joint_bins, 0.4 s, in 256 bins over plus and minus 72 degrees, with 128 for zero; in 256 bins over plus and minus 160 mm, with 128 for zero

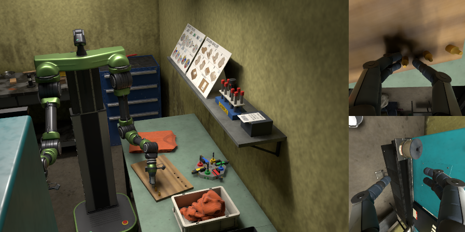R joints 10 42 73 0 -113 -5, 777 -342 250, 67 -7 -74, 73 -7 67, 70, tips 0 -44 146, 12 43 147, -12 43 147. L joints 12 -2 106 18 -67 152, 506 277 42, -1 0 -100, 97 -25 0, 22, tips 0 20 145, 12 -19 147, -12 -19 147. Torso joints 680. Base. Camera 2133 -184 1386, -83 31 -46, 36 93 -1

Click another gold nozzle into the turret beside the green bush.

128 128 128 128 128 128 142 128 128 128 128 128 128 128 128 128 128 128 128 128 128 128 23 128 124 128 128 133 128 128 132 128 128 128 128 128
